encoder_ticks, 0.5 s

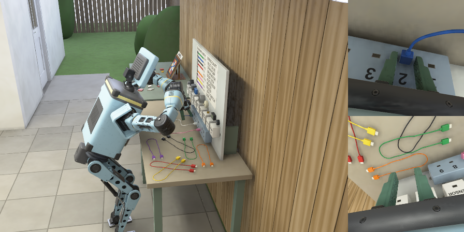R joints 147 66 -80 122 -73 110 -105, 405 -322 252, 20 -6 -98, 30 95 1, 30. L joints 134 27 -110 95 -105 61 -116, 631 108 63, 48 -7 -87, 17 99 1, 30. Torso joints 376. Base. Camera -300 -2218 1160, 29 87 -41, 95 -32 0
3716,2801,1133,3433,1216,3294,859,30,3570,2357,795,3124,855,2744,725,30,376,0,0,2048

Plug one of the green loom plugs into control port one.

3716,2801,1133,3433,1216,3294,859,30,3650,2407,837,3222,909,2817,736,30,376,0,0,2048
